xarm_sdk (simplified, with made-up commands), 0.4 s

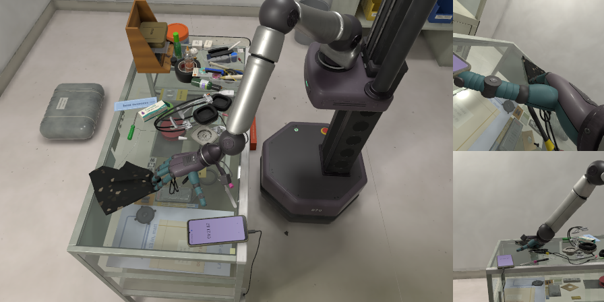R 571 468 742, 34 9 -94, 90 25 35, 95, tips 119 -3 46, 21 107 124, 4 109 125, -12 102 122, -29 103 103. Camera 385 966 1631, 3 -58 -81, -100 -6 0
arm.set_servo_cartesian([570.9, 468.0, 742.5, 159.6, 0.0, 105.5])
arm.set_gripper_position(845)
arm.move_thumb(119.3, -2.6, 46.3)
arm.move_index(21.0, 106.6, 123.9)
arm.move_middle(3.7, 109.0, 124.5)
arm.move_ring(-12.4, 102.1, 121.6)
arm.move_little(-29.0, 103.0, 102.8)

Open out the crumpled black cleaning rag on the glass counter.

arm.set_servo_cartesian([563.5, 529.3, 740.3, 160.2, 0.0, 116.7])
arm.set_gripper_position(829)
arm.move_thumb(119.3, -2.6, 46.4)
arm.move_index(21.1, 105.6, 124.3)
arm.move_middle(3.9, 106.3, 125.3)
arm.move_ring(-12.5, 101.6, 121.7)
arm.move_little(-28.2, 104.3, 102.2)
